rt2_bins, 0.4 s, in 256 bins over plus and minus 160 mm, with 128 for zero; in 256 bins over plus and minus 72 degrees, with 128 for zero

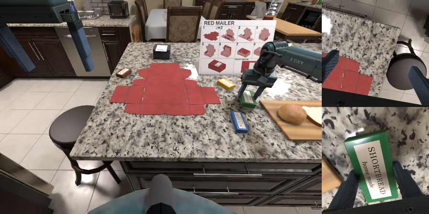R 604 -396 957, 4 -1 -100, 26 96 0, 53. L 364 202 1228, 0 0 -100, 0 100 0, 110. Base. Head 0 43. Camera 112 0 1348, 73 0 -68, 0 -100 0

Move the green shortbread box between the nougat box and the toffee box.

0 128 128 113 128 128 128 155 128 128 128 128 128 128 0 128 128 128 128 128
